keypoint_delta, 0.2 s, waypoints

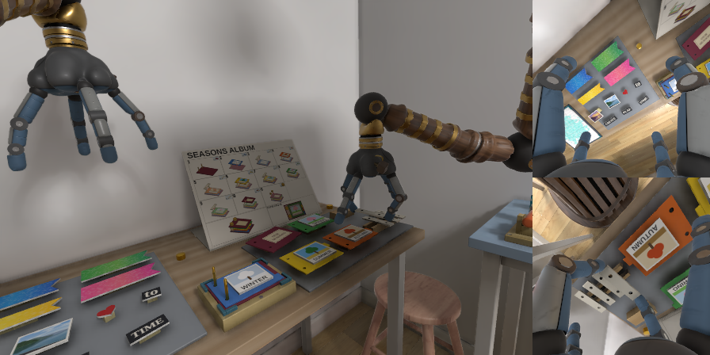R 278 251 674, 0 100 0, -59 0 80, 85, tips 0 -53 179, 141 0 162, 0 52 178, -140 0 162. L -339 14 485, 0 100 6, 71 -4 70, 195, tips 0 110 179, 110 0 179, 0 -110 179, -110 0 179. Base. Camera 1125, -2 19 98, 100 8 0

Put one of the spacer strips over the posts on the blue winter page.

R498499498496501504501500497t500501500i501500499m500499500r500500500 L500500500 B500500500
